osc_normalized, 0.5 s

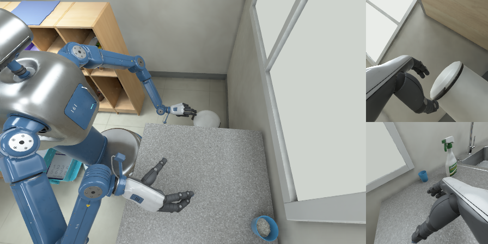R 691 -300 1031, 53 58 -62, 70 -71 -7, 136, tips 21 -16 175, 30 148 177, 6 149 178, -18 150 173, -40 147 146. L 693 392 406, 78 21 -59, -63 20 -75, 94, tips 22 -9 176, 34 -124 178, 9 -124 178, -14 -57 94, -31 -55 85. Camera 762 -423 1690, -9 49 -87, 99 10 -4

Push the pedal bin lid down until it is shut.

[0.000, 0.001, 0.000, 0.000, 0.000, 0.000, -1.00, 0.000, 0.000, 0.000, 0.000, 0.000, 0.000, 0.000, 0.000, 0.000, 0.000, 0.000, 0.000, 0.000, 0.000, 0.000, -0.075, -0.175, 0.576, 0.000, 0.000, 0.000, -0.39, 0.000, 0.000, 0.000, 0.000, 0.000, 0.000, 0.000, 0.000, 0.000, 0.000, 0.000, 0.000, 0.000, 0.000, 0.000]
